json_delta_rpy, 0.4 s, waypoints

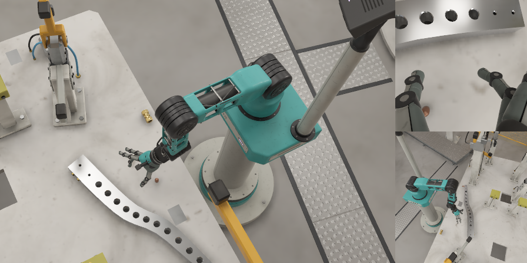R 502 -28 95, 59 -17 -79, 13 -95 30, 70, tips 0 -57 124, 19 85 110, 0 28 123, -19 85 110. Camera 795 609 1946, -28 -33 -90, -87 48 10

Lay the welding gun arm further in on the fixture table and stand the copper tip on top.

{"arm": {"position": {"x": -65.2, "y": 31.7, "z": -16.4}, "rotation": {"roll": 11.1, "pitch": 1.1, "yaw": -11.6}, "grip": 0.59, "thumb": {"thumb_x": 0.0, "thumb_y": 9.1, "thumb_z": -2.3}, "index": {"index_x": 0.0, "index_y": 0.6, "index_z": -1.6}, "middle": {"middle_x": 0.0, "middle_y": 0.8, "middle_z": 0.6}, "ring": {"ring_x": 0.0, "ring_y": 0.6, "ring_z": -1.6}}}
